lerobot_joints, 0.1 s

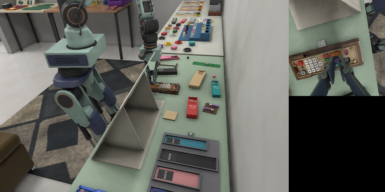R joints -29 42 -35 132 64 25 40, 375 -17 50, 0 -1 -100, -99 16 0, 12. Torso joints 417. Base. Camera 472 -951 588, -13 82 -56, 99 11 -6
{"j1.pos": -29.0, "j2.pos": 41.8, "j3.pos": -34.7, "j4.pos": 132.2, "j5.pos": 63.7, "j6.pos": 24.6, "j7.pos": 39.7, "grip.pos": 9, "t1.pos": 417.2, "forward.pos": 0.0, "left.pos": 0.0, "turn_left.pos": 0.0}

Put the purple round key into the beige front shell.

{"j1.pos": -28.6, "j2.pos": 42.1, "j3.pos": -34.2, "j4.pos": 132.1, "j5.pos": 64.2, "j6.pos": 24.3, "j7.pos": 39.2, "grip.pos": 7, "t1.pos": 417.2, "forward.pos": 0.0, "left.pos": 0.1, "turn_left.pos": 0.0}
